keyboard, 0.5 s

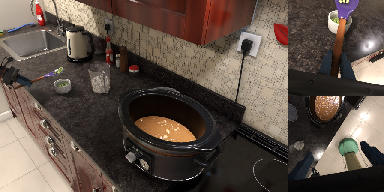R -100 77 646, 0 100 0, -4 0 -100, 110. L -621 693 1124, 82 56 14, 17 0 -99, 19. Camera 1670, 0 57 82, 100 -1 0

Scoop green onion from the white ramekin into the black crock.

R> a1 L> d20 r36 s12 e2 x19
